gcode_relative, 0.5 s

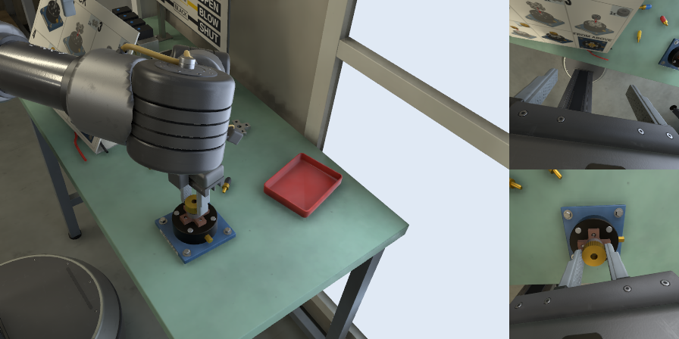R 364 -421 87, 0 0 -100, 16 -99 0, 35. L 315 -33 351, 0 0 -100, 0 -100 0, 110. Camera 53 -922 749, 49 53 -70, 78 -62 7

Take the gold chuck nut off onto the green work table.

T1 G91 G1 X0.4 Y1.0 Z0.2 A0.0 B0.0 C58.2 S24.8
